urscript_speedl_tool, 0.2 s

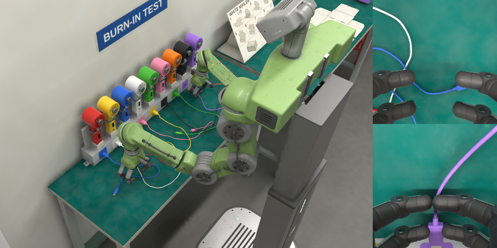R 92 1510 1641, -14 98 13, -61 1 -79, 0, tips 19 -10 130, 18 6 129, -18 15 133, -18 -13 133. L -169 1421 1046, 0 100 0, -61 0 -79, 38, tips 18 27 131, 18 -27 131, -18 -27 130, -18 27 130. Base. Camera 1531, 2 73 68, 100 -3 0

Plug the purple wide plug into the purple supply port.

speedl(in_tool([-0.072, 0.001, 0.011, 0.00, 0.00, 0.00]), a=5) # right
rq_move(255) # right
set_thumb([0.000, 0.075, -0.055]) # right
set_index([0.000, -0.101, -0.081]) # right
set_middle([0.000, -0.106, -0.094]) # right
set_ring([0.000, 0.105, -0.094]) # right
speedl(in_tool([0.000, 0.000, 0.000, 0.00, 0.00, 0.00]), a=5) # left
rq_move(177) # left
set_thumb([0.000, 0.000, 0.000]) # left
set_index([0.000, 0.000, 0.000]) # left
set_middle([0.000, 0.000, 0.000]) # left
set_ring([0.000, 0.000, 0.000]) # left
set_base([0.000, 0.000, 0.00])
